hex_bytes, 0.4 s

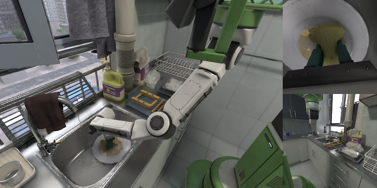R -157 756 550, 0 100 0, -48 0 88, 36. Base. Camera 780, 3 57 82, 100 -6 0

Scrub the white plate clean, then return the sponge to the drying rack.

69262A80780680F613A49800800800
